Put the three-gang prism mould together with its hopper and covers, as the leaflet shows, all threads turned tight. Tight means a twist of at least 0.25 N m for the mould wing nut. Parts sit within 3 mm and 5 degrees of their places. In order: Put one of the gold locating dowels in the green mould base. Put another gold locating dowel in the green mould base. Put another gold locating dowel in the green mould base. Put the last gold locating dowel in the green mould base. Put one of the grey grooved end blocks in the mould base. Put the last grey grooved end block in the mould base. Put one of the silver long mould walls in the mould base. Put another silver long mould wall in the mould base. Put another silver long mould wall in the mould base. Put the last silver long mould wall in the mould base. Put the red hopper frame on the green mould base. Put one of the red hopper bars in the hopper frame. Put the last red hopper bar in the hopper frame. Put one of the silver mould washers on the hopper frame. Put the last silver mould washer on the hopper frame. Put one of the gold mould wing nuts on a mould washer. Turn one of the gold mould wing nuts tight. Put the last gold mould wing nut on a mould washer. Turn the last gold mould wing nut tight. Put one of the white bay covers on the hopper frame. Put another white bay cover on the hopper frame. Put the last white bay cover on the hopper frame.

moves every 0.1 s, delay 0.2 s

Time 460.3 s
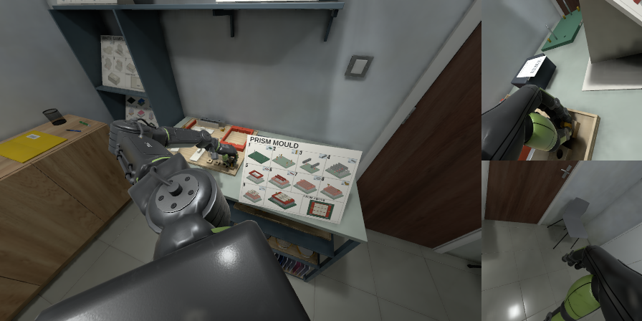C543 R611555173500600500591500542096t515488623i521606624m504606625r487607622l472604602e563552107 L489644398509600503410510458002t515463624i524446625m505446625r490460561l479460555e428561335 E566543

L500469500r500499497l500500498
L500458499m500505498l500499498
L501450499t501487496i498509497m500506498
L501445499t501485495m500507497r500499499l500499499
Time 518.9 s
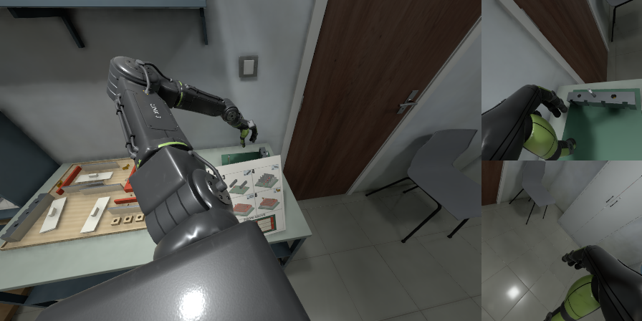C543 R611554173500600500591500542096t515488623i521606624m504606625r487607622l472604602e563551107 L506613401501600501440502420044t515482624i523424626m506424626r490460566l479461559e441527341 E566543

L477495497500481500500
L477496496500481500500
L477496496500481500500
L477499497500481500500
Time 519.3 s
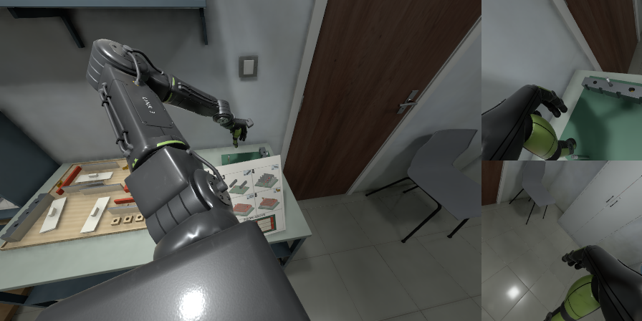C543 R611554173500600500591500542096t515488623i521606624m504606625r487607622l472604602e563551107 L497612400501600501462502408044t515482624i523424626m506424626r490460566l479461559e438522336 E566543

L479505497500482500500
L485512497500487500500
L493517498500494500500
L498514500
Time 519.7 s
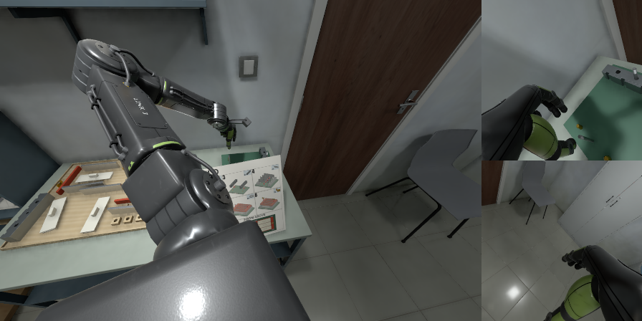C543 R612554173500600500591500542096t515488623i521606624m504606625r487607622l472604602e563551108 L488614399501600502486502401044t515482624i523424626m506424626r490460566l479461559e435523334 E566543

L500506500
hold
L501499499
hold
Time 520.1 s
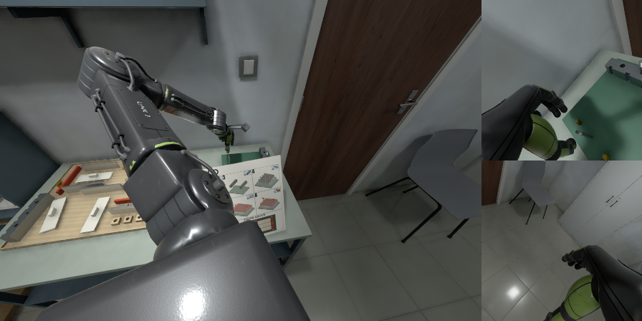C543 R611554173500600500591500542096t515488623i521606624m504606625r487607622l472604602e563551107 L487618399501600501487502401044t515482624i523424626m506424626r490460566l479461559e435525335 E566543

hold
hold
L501501501
L501501502
hold
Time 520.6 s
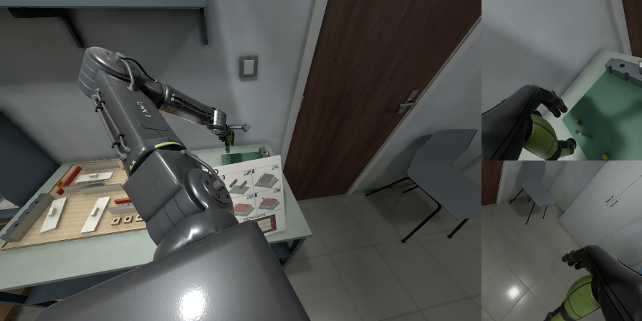C543 R611554173500600500591500542096t515488623i521606624m504606625r487607622l472604602e563551107 L488618399501600501487502401044t515482624i523424626m506424626r490460566l479461559e435525336 E566543

hold
hold
B497501503
B488503513
B474507526
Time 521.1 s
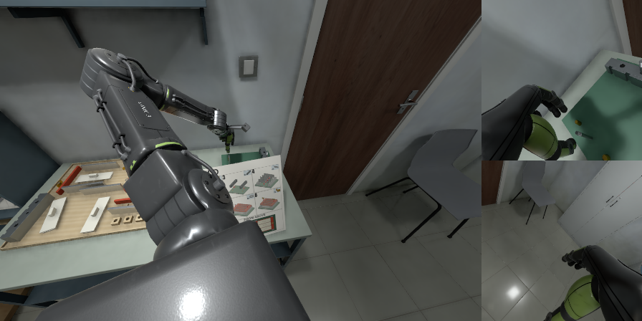C543 R611554173500600500591500542096t515488623i521606624m504606625r487607622l472604602e563551107 L488618399501600501487502401044t515482624i523424626m506424626r490460566l479461559e435525336 E566543

B461510539
L492499499500499499500 B452512548
B449512552
B450512550
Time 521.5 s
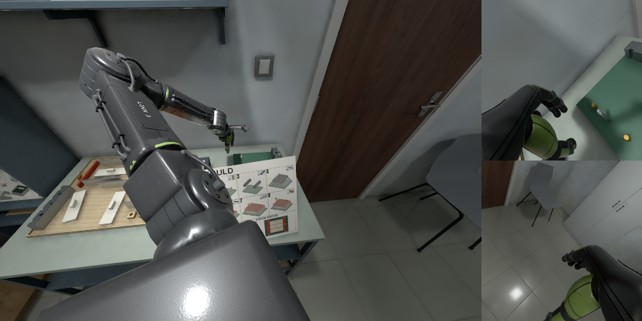C543 R610555172499600500591501542096t515488623i521606624m504606625r487607622l472604602e560552108 L486618399501600501488501401044t515482624i523424626m506424626r490460566l479461559e428525333 E566543

B457510543
B467508533
B481505520
B492503510
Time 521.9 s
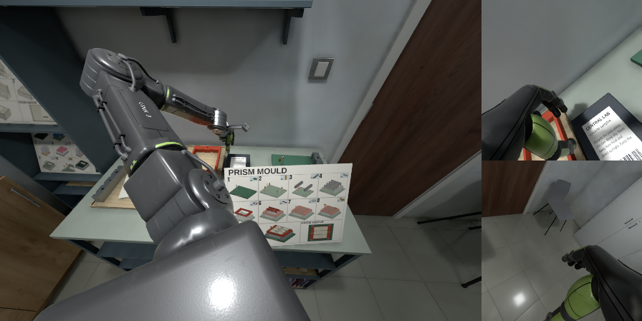C543 R612554173500600500591500542096t515488623i521606624m504606625r487607622l472604602e565551108 L489619399502600501488501401044t515482624i523424626m506424626r490460566l479461559e435526335 E566543

B491508513
B481518526
B469527541
B461533550
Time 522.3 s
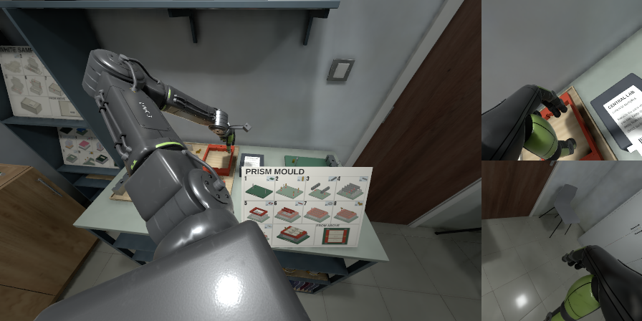C543 R612556173499600500591501542096t515488623i521606624m504606625r487607622l472604602e560551110 L487618400500600501488501401044t515482624i523424626m506424626r490460566l479461559e430526337 E566543

B457535554
B459534552
B465529545
B475521533
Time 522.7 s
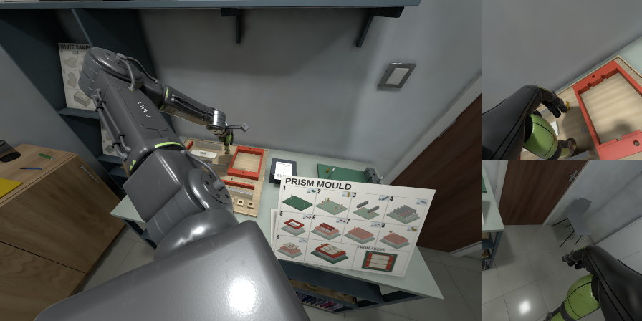C543 R611553173501600500591500542096t515488623i521606624m504606625r487607622l472604602e563551108 L487619399502600501488501401044t515482624i523424626m506424626r490460566l479461559e432525334 E566543

B488510517
hold
hold
hold
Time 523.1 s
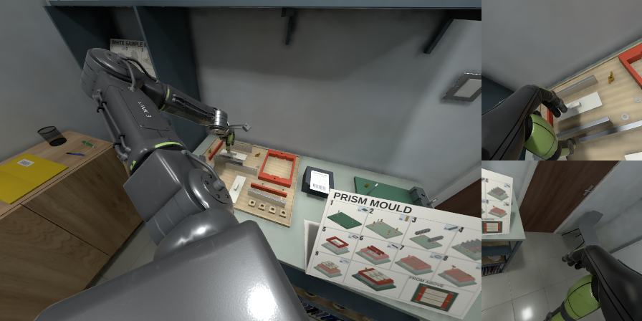C543 R613554172500600500591500541096t515488623i521606624m504606625r487607622l472604602e565551106 L489618399502600501488501401044t515482624i523424626m506424626r490460566l479461559e439526335 E566543

hold
hold
hold
hold
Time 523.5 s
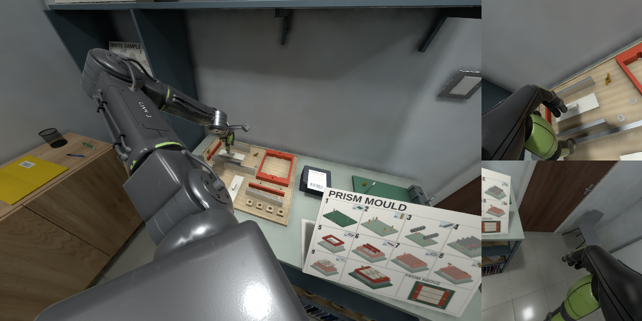C543 R611555173500600500591500542096t515488623i521606624m504606625r487607622l472604602e562551108 L487618399501600501488501401044t515482624i523424626m506424626r490460566l479461559e435526336 E566543

hold
L501499499500499500500
L496499499500496500500
L490499498500492500500
